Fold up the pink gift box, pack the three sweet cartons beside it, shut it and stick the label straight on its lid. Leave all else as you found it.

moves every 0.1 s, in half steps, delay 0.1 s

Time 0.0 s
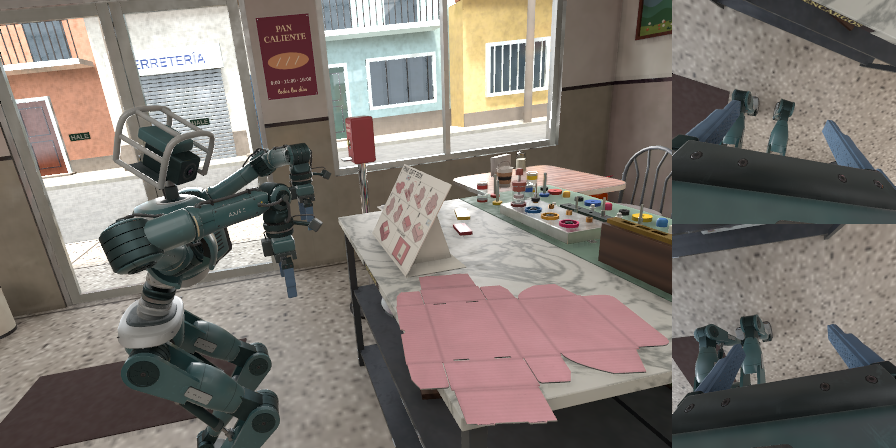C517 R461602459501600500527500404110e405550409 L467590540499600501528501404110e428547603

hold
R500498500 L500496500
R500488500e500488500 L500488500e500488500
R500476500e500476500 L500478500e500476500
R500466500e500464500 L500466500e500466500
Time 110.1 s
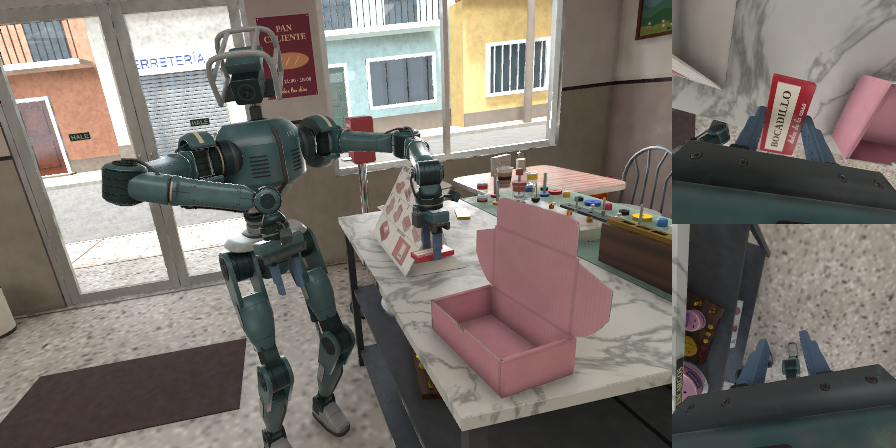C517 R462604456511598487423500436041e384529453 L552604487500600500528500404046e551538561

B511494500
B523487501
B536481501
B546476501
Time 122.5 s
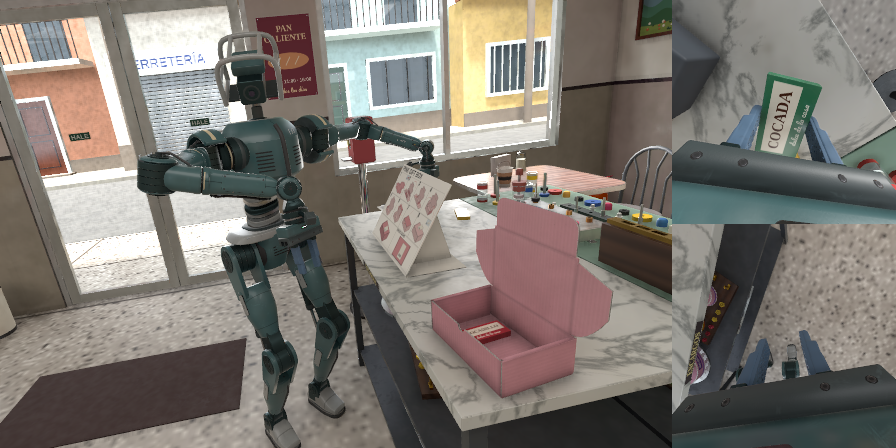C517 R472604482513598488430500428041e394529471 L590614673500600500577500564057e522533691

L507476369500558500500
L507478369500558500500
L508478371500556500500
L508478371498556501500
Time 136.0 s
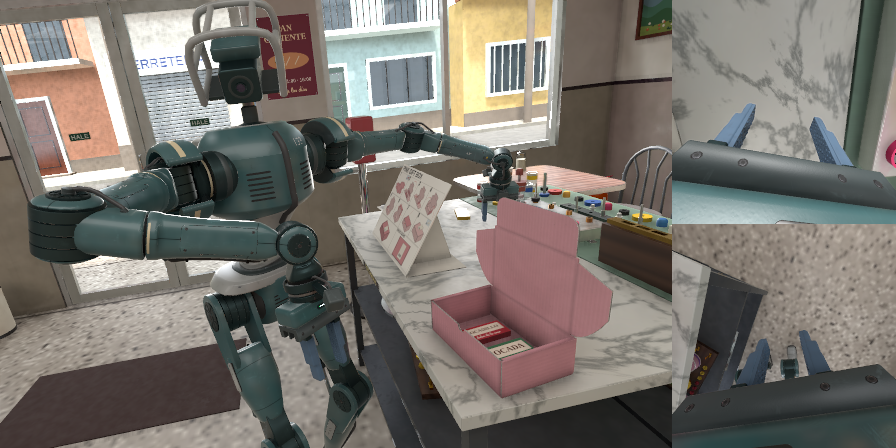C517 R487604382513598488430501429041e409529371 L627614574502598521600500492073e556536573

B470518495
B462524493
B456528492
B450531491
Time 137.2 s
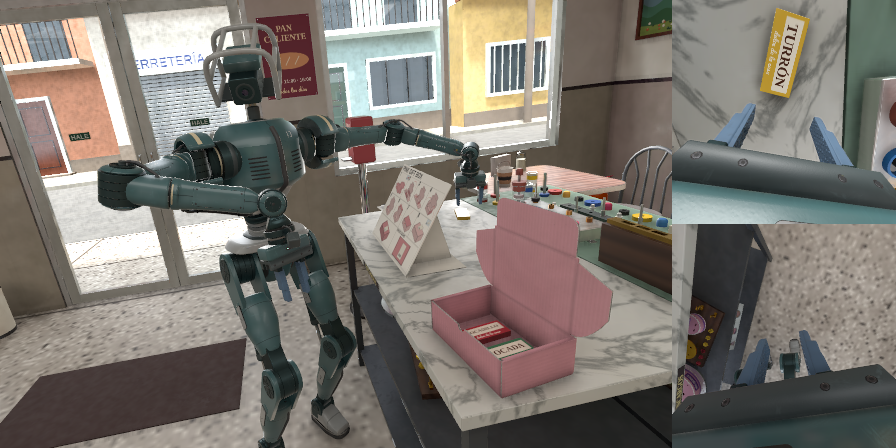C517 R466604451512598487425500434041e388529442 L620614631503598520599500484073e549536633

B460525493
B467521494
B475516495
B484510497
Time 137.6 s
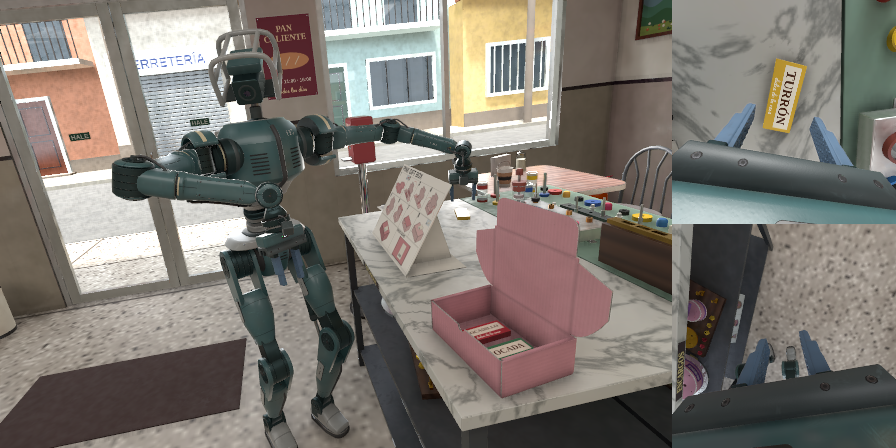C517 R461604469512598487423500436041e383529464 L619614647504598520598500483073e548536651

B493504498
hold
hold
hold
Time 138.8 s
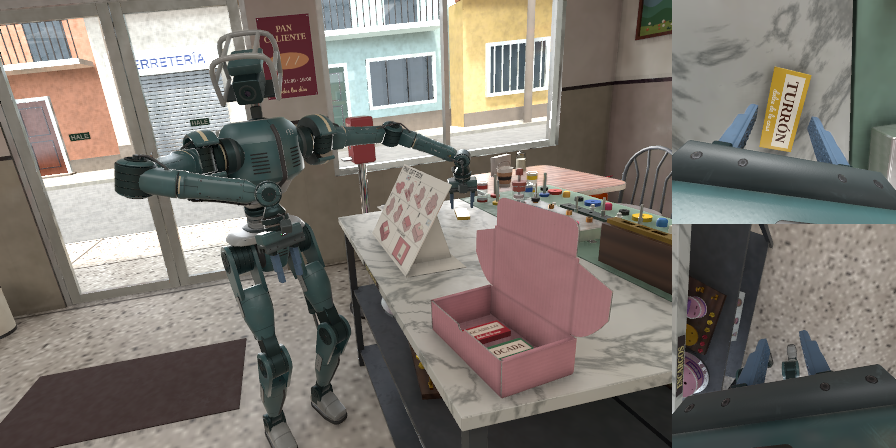C517 R460604472511598487423500436041e381529469 L619623649504598520598500482067e550539651

L500536500
L500518500
hold
hold
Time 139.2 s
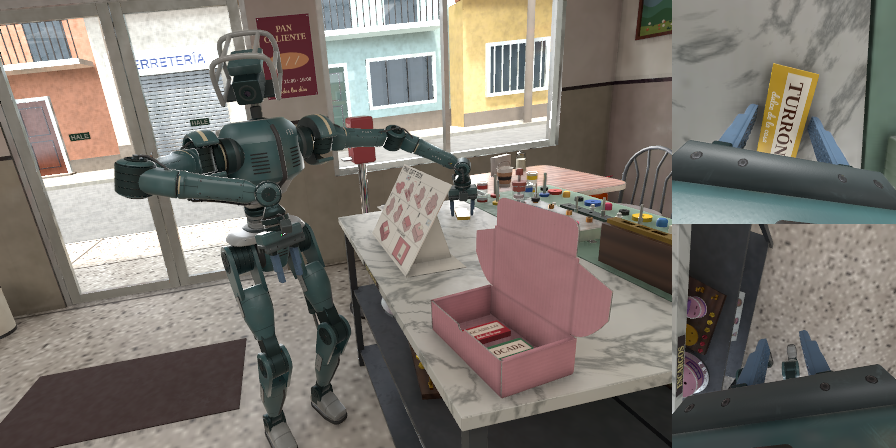C517 R460604472512598487423500436041e381529469 L619631649504598520598500482067e551542647

L500500500500500500483
hold
hold
hold
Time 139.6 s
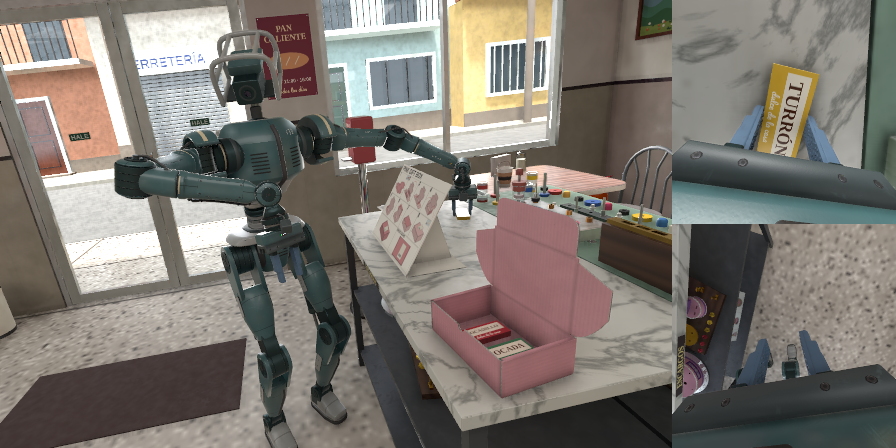C517 R460604472511598487423500436041e381529469 L619631649504598520598500482051e551542647

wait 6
L501494502500500500497
L500482500500500500496
L497444490500498500508
L491408478
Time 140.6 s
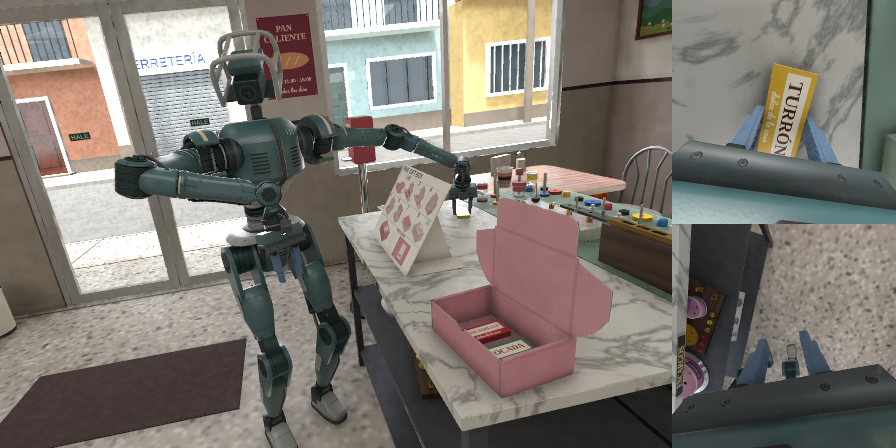C517 R460604472511598487423500436041e381529469 L619629649503598520598500482050e551542648

L477404449
L464422422500498500500
L457440403500496500500
L454450398
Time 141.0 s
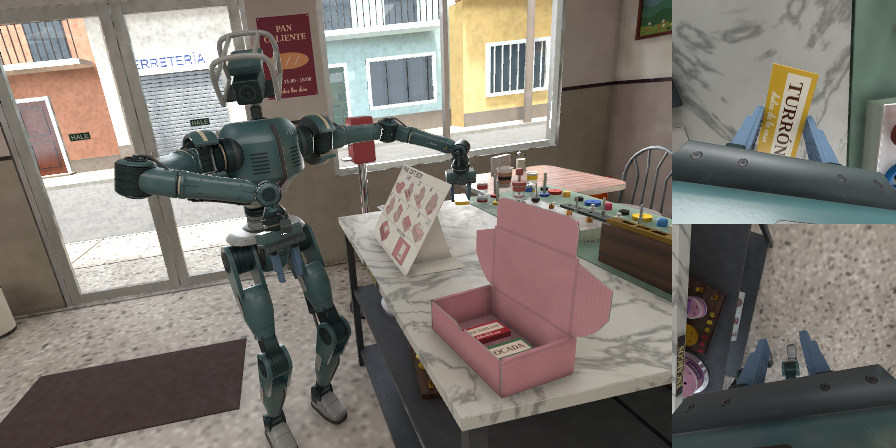C517 R460604472511598487423500436041e381529469 L614611637504598520599500484051e547535656

L453456396501496502500
L452456394500496500500
L452456394500496500500
L453454396500496500500
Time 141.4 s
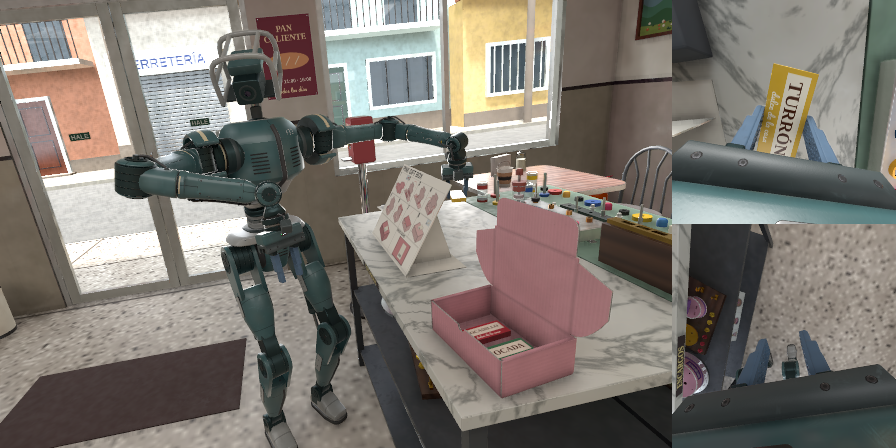C517 R460604472511598487423500436041e381529469 L604601614503598521599499487051e548534655

L453454396
Re501500502 L455458404499496503500e522490454
L470474439
L489490478500500500500
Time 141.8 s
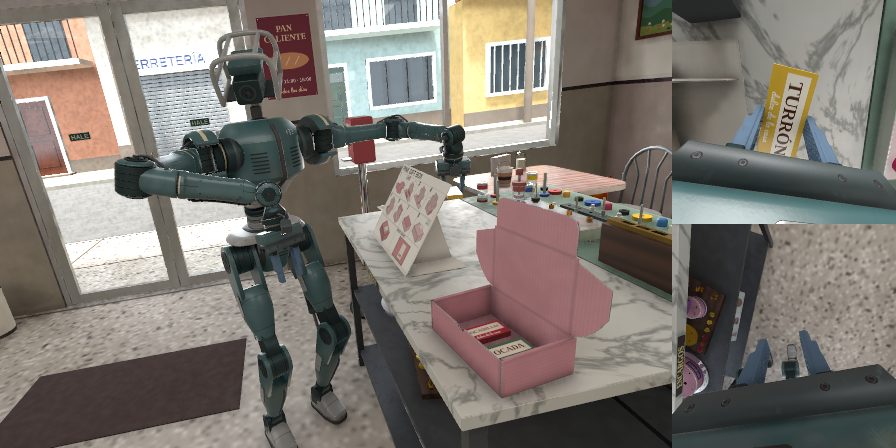C517 R460604472511598487423500436041e381529469 L594592594502598521599500489051e552534646

L499500498
hold
B501500500
B505497501
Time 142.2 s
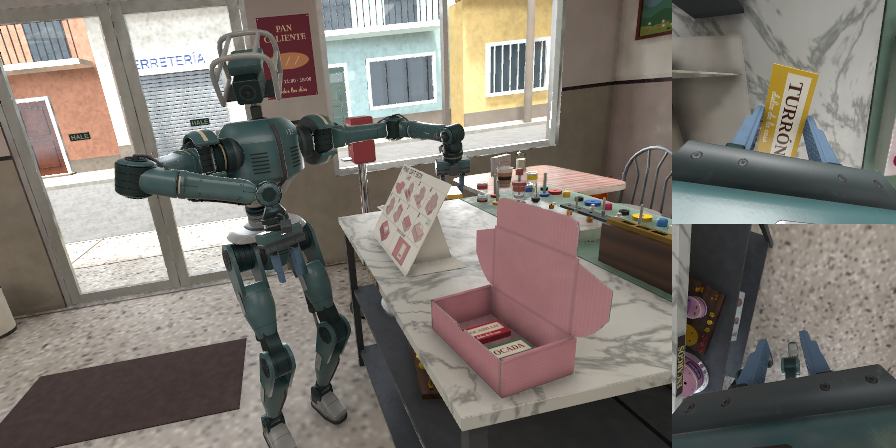C517 R460604472511598487423500436041e381529469 L594592593502598521599500489051e553533645

B512493502
B521487503
B529482505
B537478507
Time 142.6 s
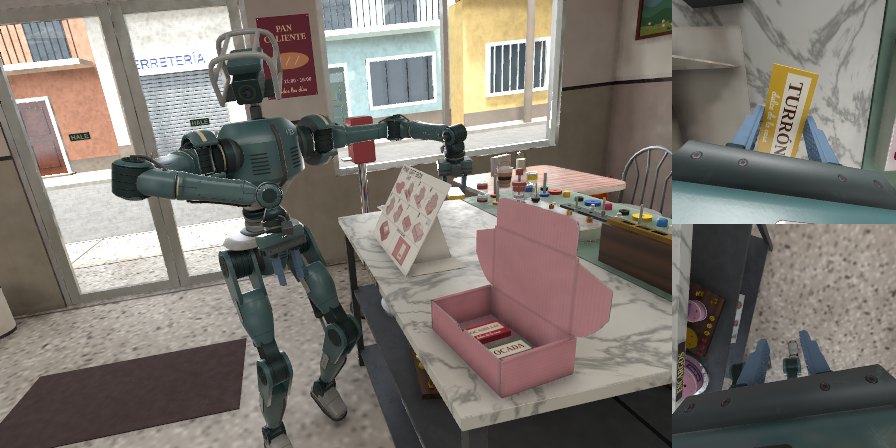C517 R462604465512598487424500435041e383529464 L595592587502598520599500490051e553533640

B544474508
B550471508
B554468509
B558466510
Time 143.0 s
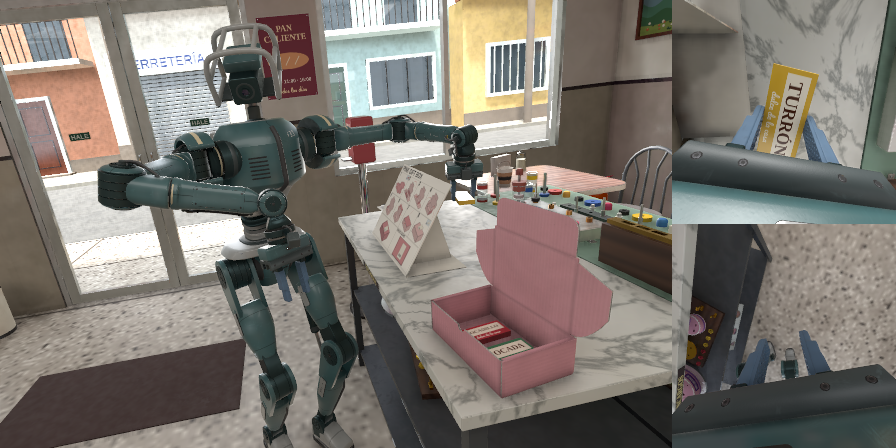C517 R468604444512598487425500434041e388529442 L598592569502598521600500492051e555533622

B560465510
B561464510
B560465510
B558466510
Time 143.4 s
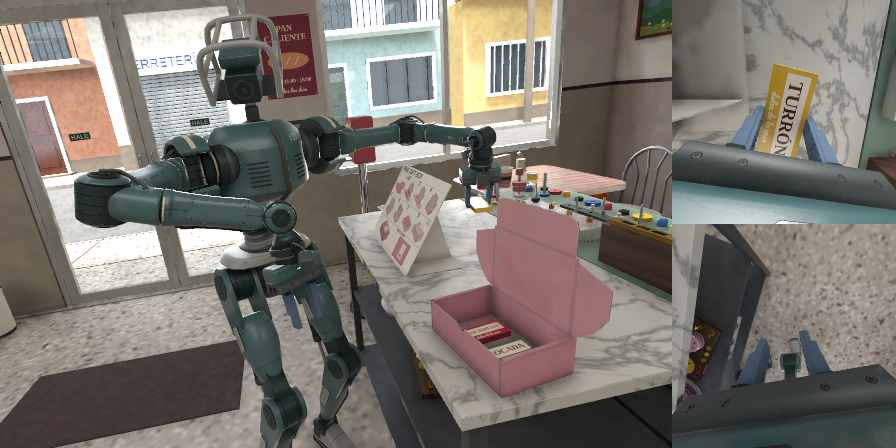C517 R475604419512598487427500432041e396529412 L602592547501598521600500495051e558533597

B555468510
B551470509
B546473508
B539477507
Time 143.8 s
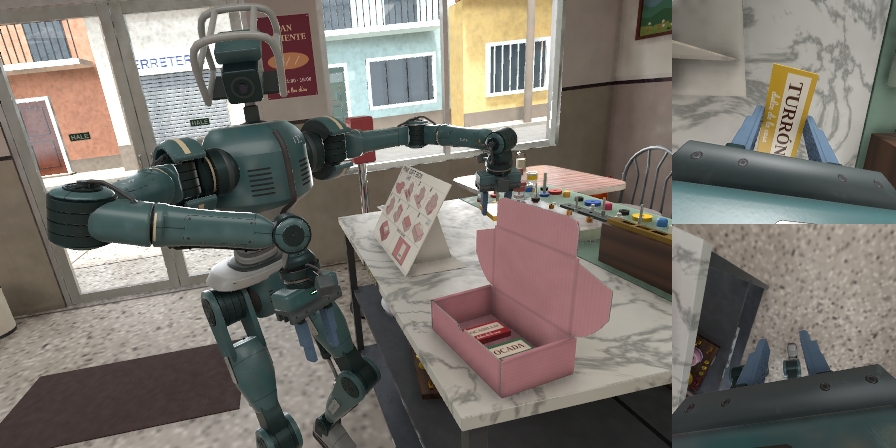C517 R484604391513598488429500429041e405529384 L607592523501598521600500498051e561533574

B532481505
B524486504
L499498503 B515491503
B506496501
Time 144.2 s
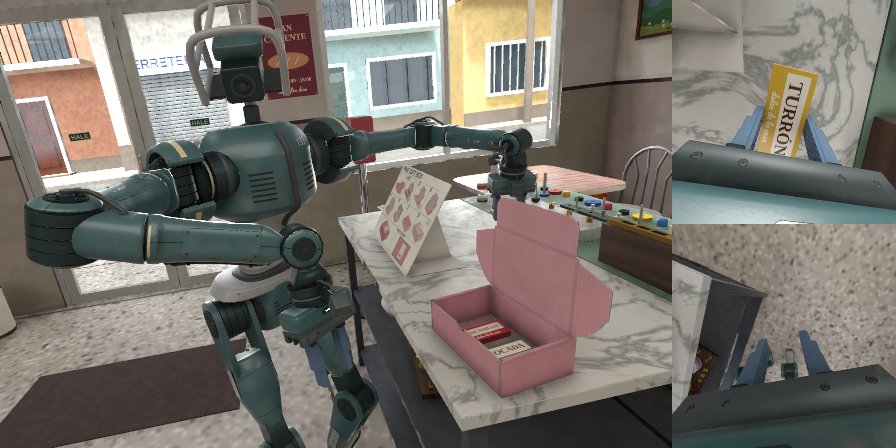C517 R489604377513598488430501428041e411529367 L610592511500598521600500499051e564533559

hold
hold
hold
hold
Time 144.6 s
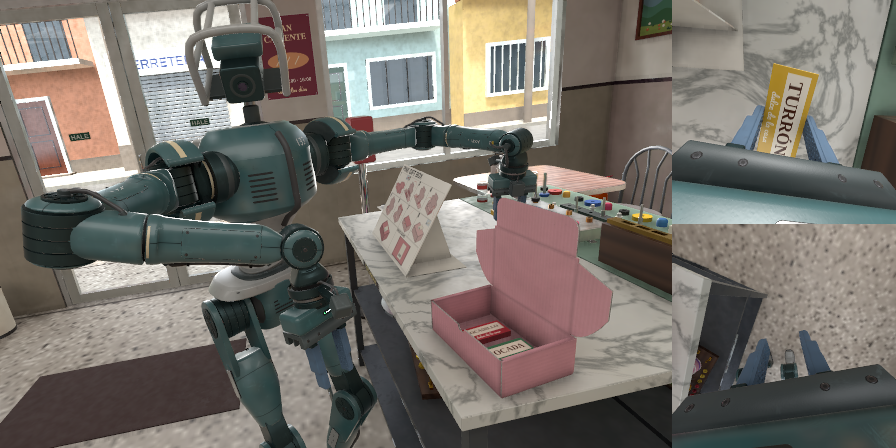C517 R489604377513598488430500428041e411529365 L610592511500598521600500499051e564533558

hold
hold
L453500485500498500500
L407502470500496500500
L387502465
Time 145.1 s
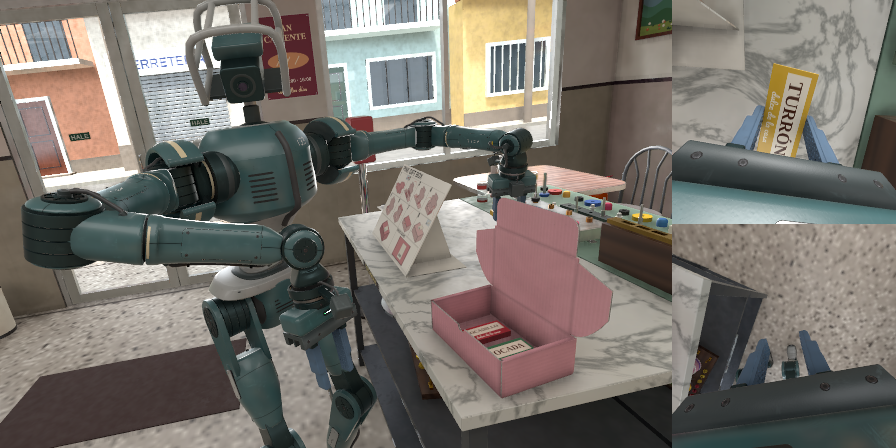C517 R489604376513598488430500428041e411529365 L607592509500598521600500500051e563533559

L387502465501496502500
L387504462502494504500
L388504457501494502500
L391504451501496502500
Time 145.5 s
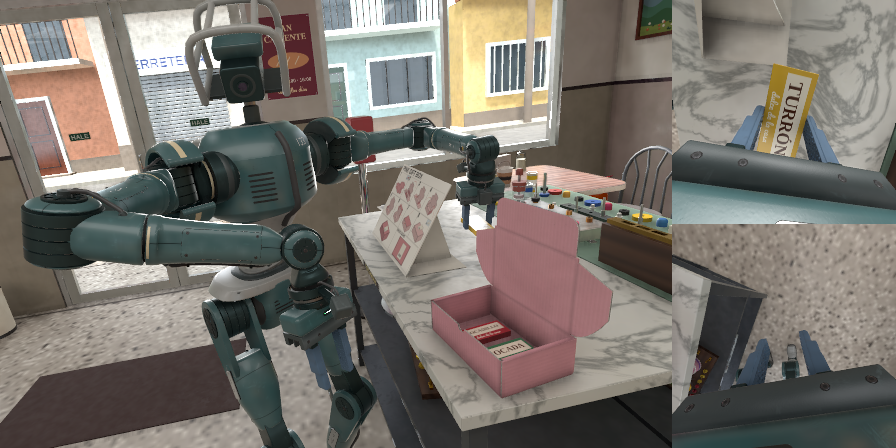C517 R489604376513598488430500428041e411529365 L583593501499598521600500503051e562533561

L397504444501494502500
L410506426501494502500e533502428
L427508411500492500500e537500404
L450508395499492498500
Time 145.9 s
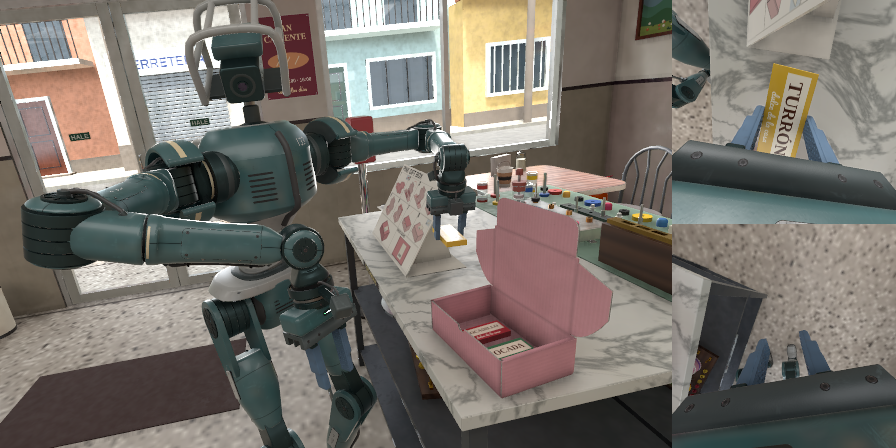C517 R489604376513598488430500428041e411529365 L562594489498598522600500507051e567535552

L474510388499490498500
L492514384497490499500
L505516384497488499500
L517518385498488501500
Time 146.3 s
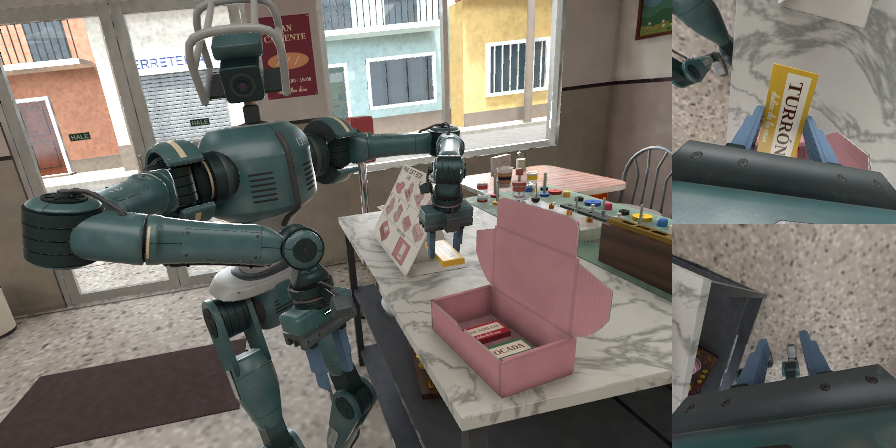C517 R489604376513598488430500428041e411529365 L555597466498598522599499514051e572536527

L524520386498488501500
L529522387498490501500
L532522388497490499500
L534522392497490499500
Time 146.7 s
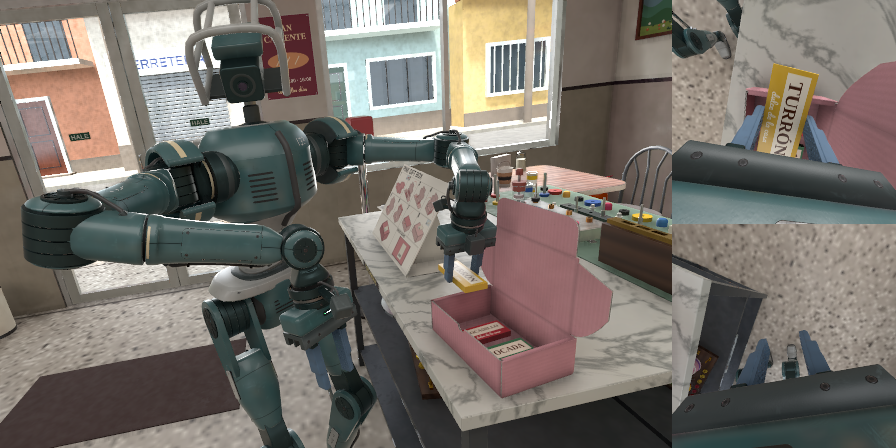C517 R489604376513598488430500428041e411529365 L559601442495598521598500522051e570539504

L534528401499490498500
L533548441500494500500
L530570483
L522580505
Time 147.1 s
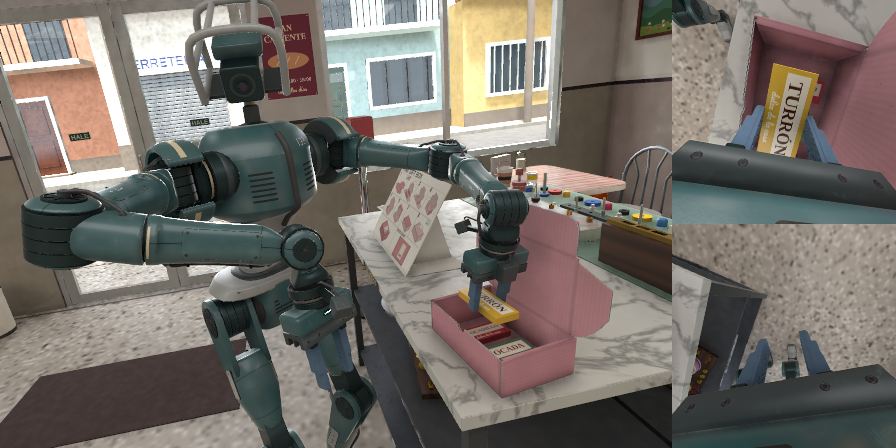C517 R489604376513598488430500428041e411529365 L565608423494598521596500529051e563543485

L512578505
L505564502
L501546502
L501524502
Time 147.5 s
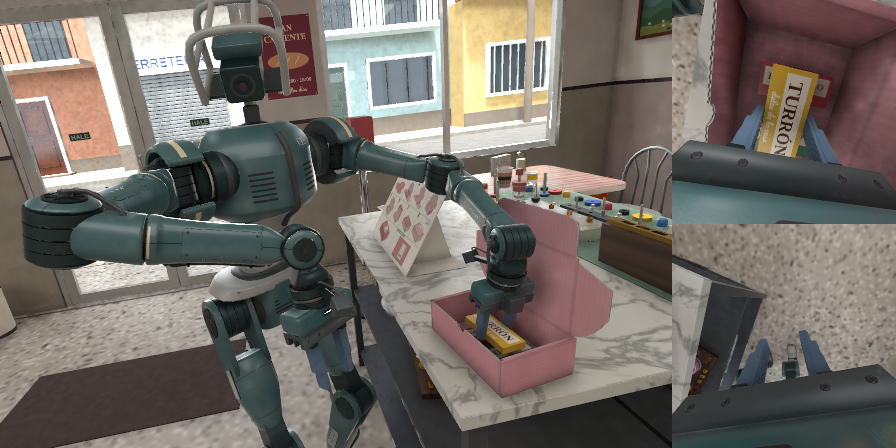C517 R489604376513598488430500428041e411529365 L568624423494598520596500529051e560551484

hold
hold
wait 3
L501498502
hold
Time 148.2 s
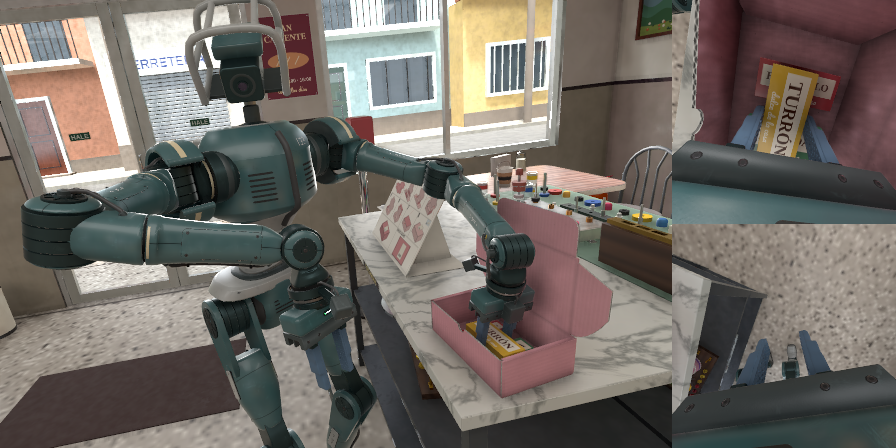C517 R489604376513598488430500428041e411529365 L568627424494598520596500528051e559552483

hold
L500498500
hold
R500500500500500500532 L500498500500500500522
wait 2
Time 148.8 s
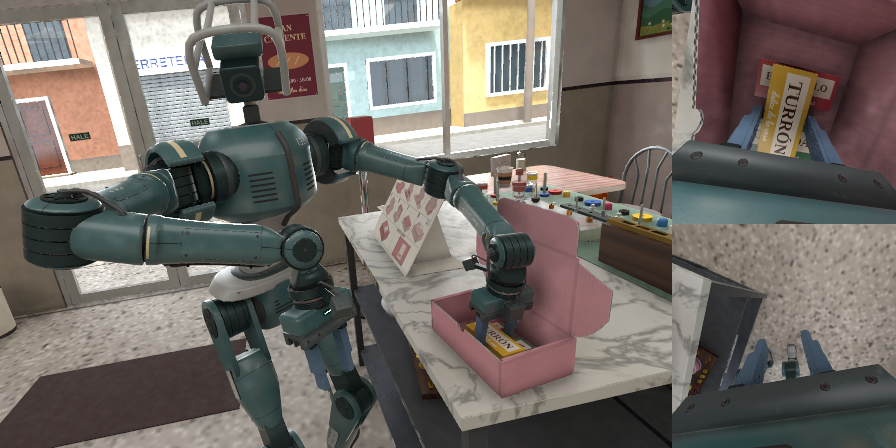C517 R489604376513598488430500428048e411529365 L568627424494598520596500528060e560552484

hold
hold
hold
R502494499500504500500 L500496500
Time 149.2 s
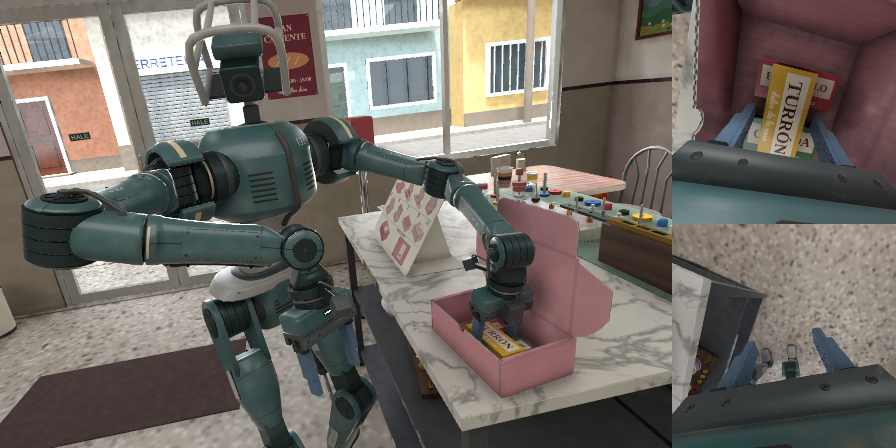C517 R489604376513598488430500428073e411529365 L568627424494598520596500528073e560552484

R515462490504522498500 L498468501
R529424481505540497500 L496436500
R536406478507550496500 L488408499497502499500
R536404478508554498500 L480398501497506499500
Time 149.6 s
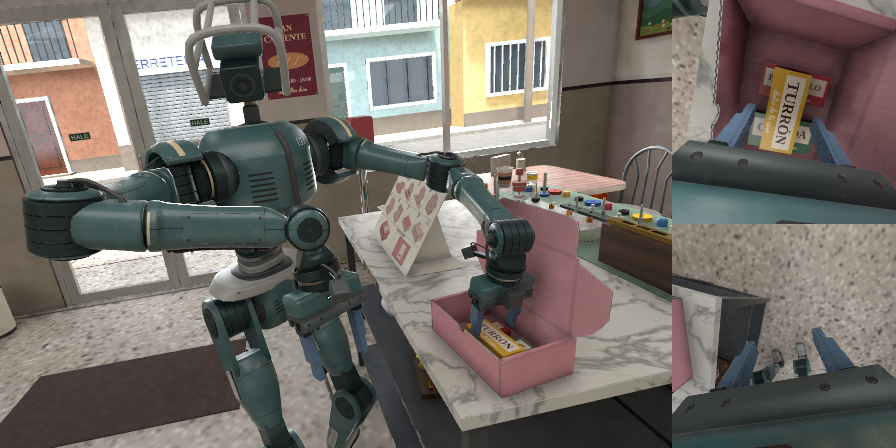C517 R493594374512599488418503444073e413526365 L568618424494598520596500528073e561549485

R535406476508554498500 L474394511497518499500e521444525
R538406477507552496500 L467396523496530500500e523440533
R538406477507552496500 L462400532493542499500e523450547
R534412479505548497500 L459404538490548498500e522456549
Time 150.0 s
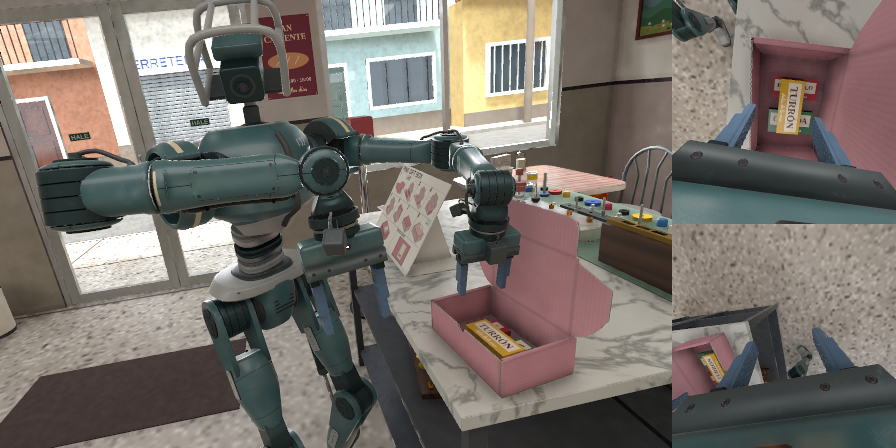C517 R501574369510599489402507480073e419519367 L562596427498599517599500513073e566537491

R521446488504530498500 L457408539488552499500
R506482495502512499500 L459414538491550500500
L473446522496532500500
R499500498 L488480508498512501500
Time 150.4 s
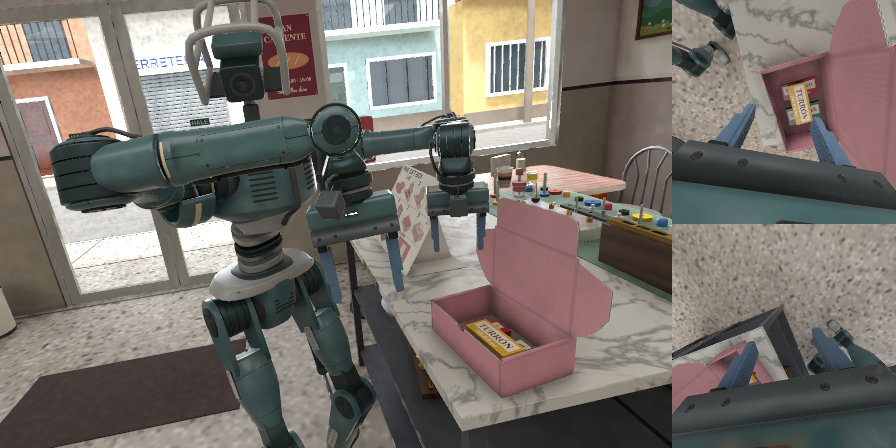C517 R505564366508599490400508499073e424513368 L553577434504600509597498478073e570529501

hold
hold
hold
hold
hold
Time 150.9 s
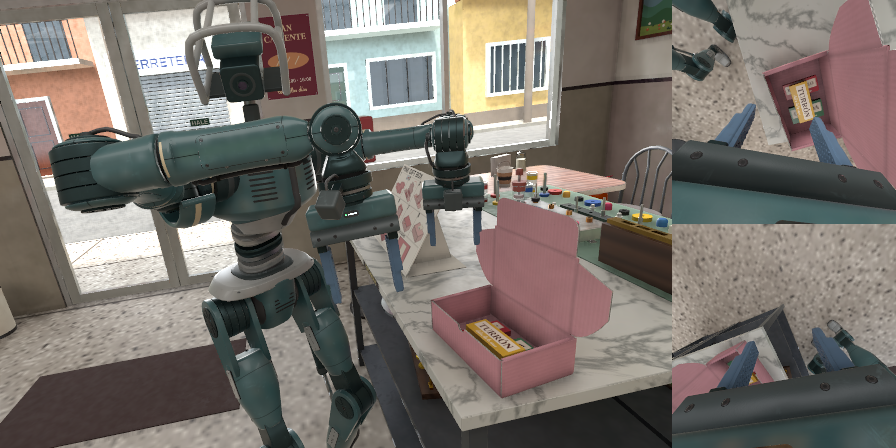C517 R505564366509599490400509499073e424513368 L552576435504600508597498476073e570528502

L499502498
L499502498
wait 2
B500500501
B500497504
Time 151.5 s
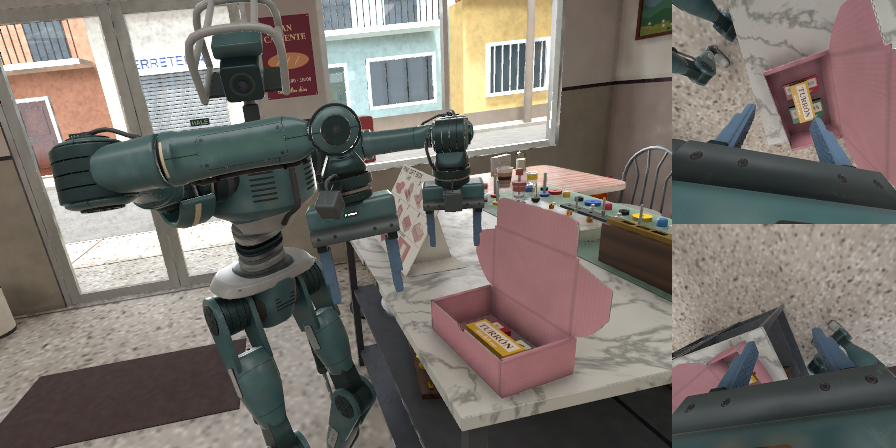C517 R505564366509599490400509499073e424513368 L552576434504600508597498476073e570528502

B501494509
B503490515
B504487520
B505484525
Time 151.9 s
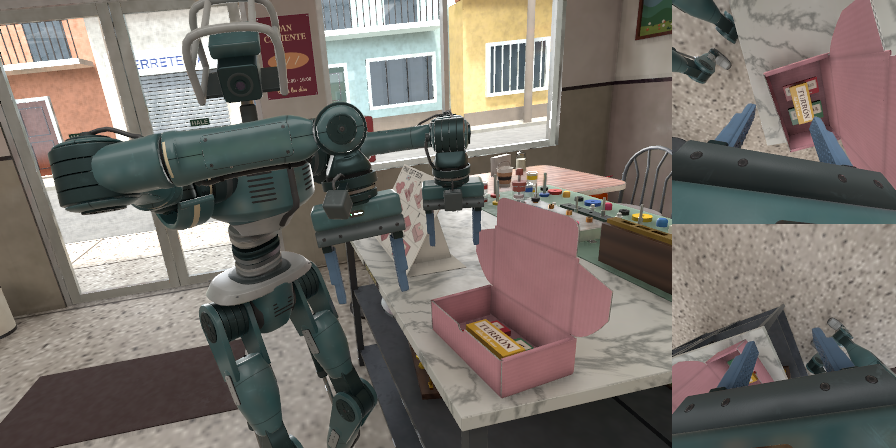C517 R507564366509599490400509496073e426513366 L552576435503600508598498479073e568528503

B506481530
B507477534
B508475538
B509473542
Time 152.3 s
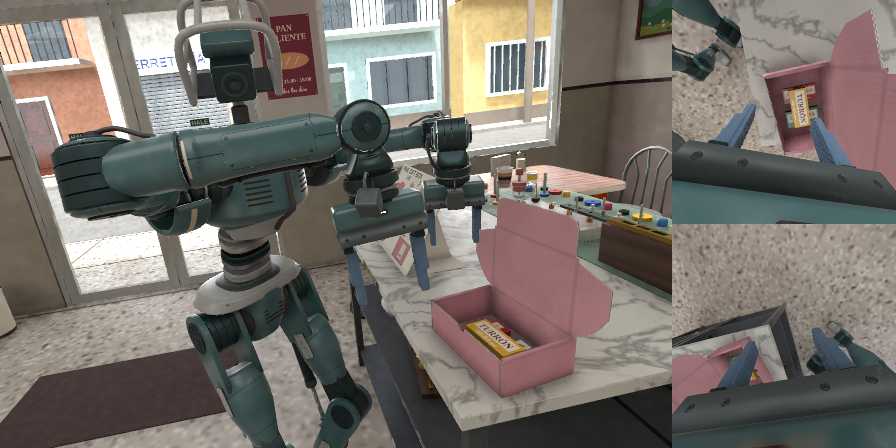C517 R514564364510599491401508487073e433513358 L553576438503600509599498488073e563528506

B510470546
B510468549
B511466552
B512465555
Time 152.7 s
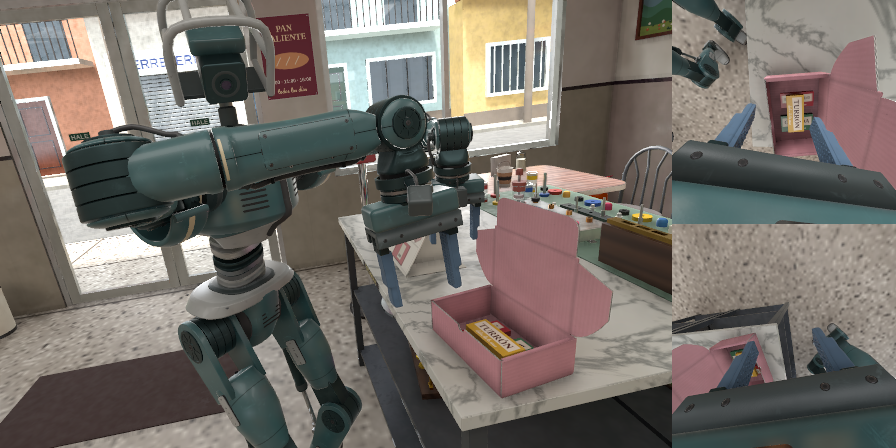C517 R525564363511599492404508473073e445513346 L553576441501600509600498502073e554528510

B512464557
B513462559
B513461560
B513461561
